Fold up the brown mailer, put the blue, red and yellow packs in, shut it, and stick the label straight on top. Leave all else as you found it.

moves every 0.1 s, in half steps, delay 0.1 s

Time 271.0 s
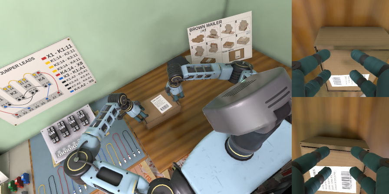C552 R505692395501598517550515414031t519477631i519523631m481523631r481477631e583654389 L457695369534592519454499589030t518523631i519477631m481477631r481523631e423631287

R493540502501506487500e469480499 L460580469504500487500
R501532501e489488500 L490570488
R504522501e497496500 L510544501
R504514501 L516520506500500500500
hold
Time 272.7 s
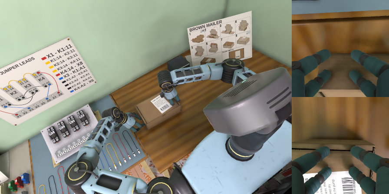C552 R502699395511598517547510412031t519477631i519523631m481521631r481477631e572648388 L451709365541589521455500589030t518523631i519477631m481477631r481523631e421639280

R490506493
R488506492m500504501
R488506492
R488506492m500505501
R488506492
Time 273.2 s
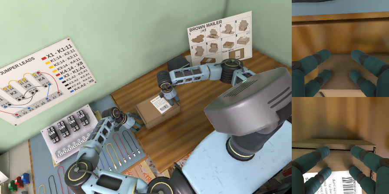C552 R501699395512598517548510413031t519477631i519523631m481522631r481477631e571648388 L451709365541589521455500589030t518523631i519477631m481477631r481523631e421639280

R490506491500502503500 Lm500501500
R490506491
hold
hold
R500502497t500505500i500494500m500496501r500505500 L506500500
R510498501m500495500 L503500500r500501500
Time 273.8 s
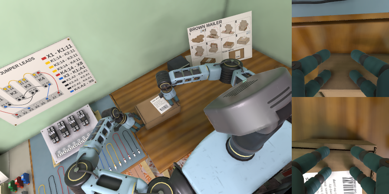C552 R501699394512598517548510413030t519477631i519523631m481523631r481477631e570648388 L450709365541589521455500589030t518523631i519477631m481477631r481523631e421639280

R513490504t500505500i500494500m500495500r500505500 L496496496
R510484507500502503500t500505500i500495500m500494500r500505500 L488492492
R479478508496496507500t500502499i500496499m500496499r500503499 L481476488r500500499
R442482507489492512500t500506498i500491497m500491497r500509497 L478460485m500499500r500499500
R413490509485488516500t500502500i500496499m500496499r500503499 L474440481499500504500
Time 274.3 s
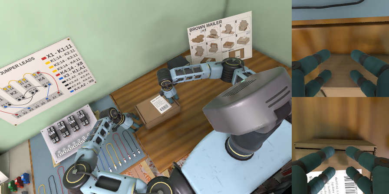C552 R500696396509598516548510413015t519484631i519515631m481516631r481484631e572647388 L448707364541589521455500589030t518523631i519477631m481478631r481524631e421639278

R406502511484486518500t500505499i500491497m500492497r500508498 L472424477495500509500
R417512511488488516500t500498501i500503501m500503501r500497501 L476412476491500516500
R437520510491490513500t500499501m500503502r500497502 L482408475490500520500
R463524504m500504502 L486412477488500522500
R486526501 L489420479490500520500
